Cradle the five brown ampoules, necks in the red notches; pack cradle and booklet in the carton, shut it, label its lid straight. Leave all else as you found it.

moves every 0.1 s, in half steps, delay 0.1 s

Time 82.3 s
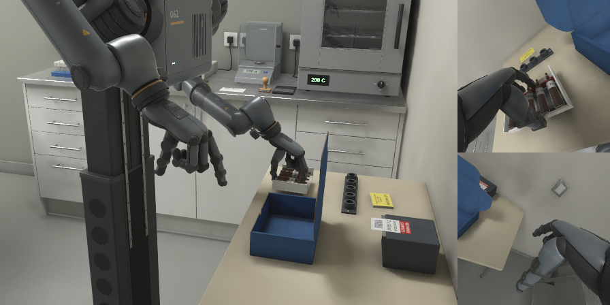C520 R488581447501600500590500456071t517487622i529605624m506544575r487540567e403476478 L550638584500600500401500514044t515496624i527414625m506456565r487459557e468581656

L489434447e520526469
L488454428e523538449
L486476414e524540434
L484494407e524538428
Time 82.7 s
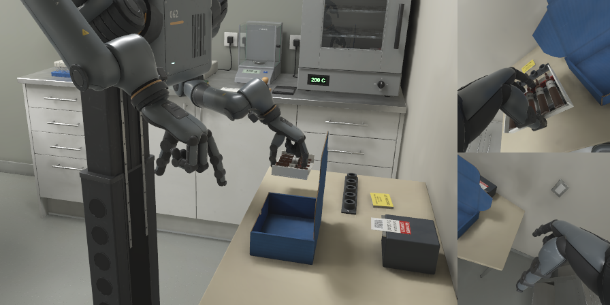C520 R488581447501600500590500456071t517487622i529605624m506544575r487540567e403476478 L547625573500600500401500514045t516496624i527414625m506455564r486458557e472586650

L481500404e523534425
L481502404499500497500e526530427
L483502405e551524440
L483502405e583518447
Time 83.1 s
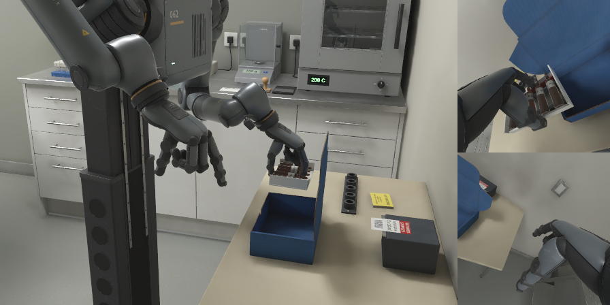C520 R488581447501600500590500456071t517487622i529605624m506544575r487540567e403476478 L544624552501600500401501514045t516496624i527414625m506455564r486458556e477593633

L484502407e594512446
L486504408e587506440
L485502412e557502431
L485500418
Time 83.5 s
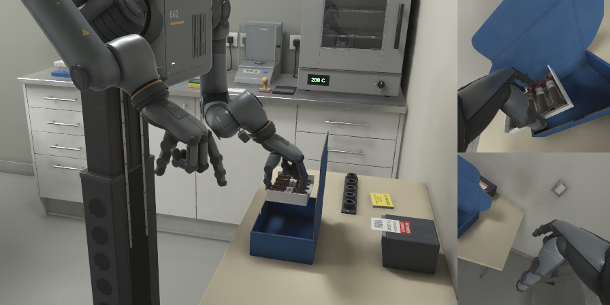C520 R488581447501600500590500456071t517487622i529605624m506544575r487540567e403476478 L541625531501600500401501514045t516496624i527414625m506455564r486458556e496596621

L486500438
L490500458498502499500
L496500482
hold
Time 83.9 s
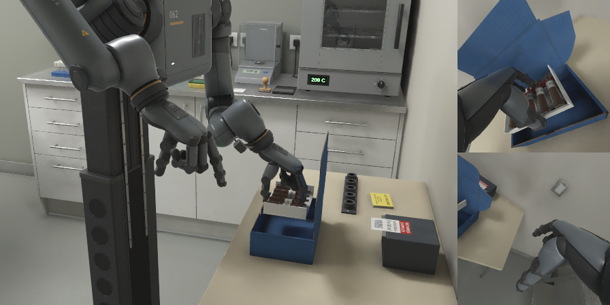C520 R488581446501600501590500456071t517487622i529605624m506544575r487540567e403476478 L538625516501600500401501515045t516496624i527414625m506455564r486458556e499596608

L501498503
hold
L500502500
L505520498
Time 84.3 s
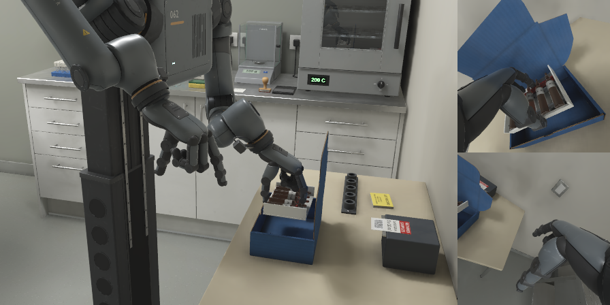C520 R488581447501600500590500456071t517487622i529605624m506544575r487540567e403476478 L538625516501600500401501515045t516496624i527414625m506455564r486458556e499596608

L510538497500498500500
L511550498
L510554497500498500500
L507552498
